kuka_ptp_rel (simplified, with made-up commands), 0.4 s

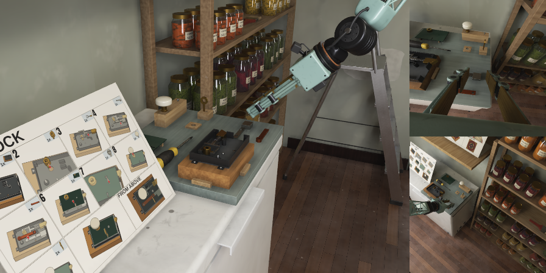R joints -25 37 112 -128 22 -33, 917 298 103, 73 1 -68, 1 -100 -1, 55. Torso joints 49. Camera 592 1429 559, 37 -82 -43, -91 -41 0

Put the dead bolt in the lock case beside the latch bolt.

PTP_REL {A1 0.10, A2 0.55, A3 -0.30, A4 -0.75, A5 0.07, A6 0.72}
GRIP(52.2)
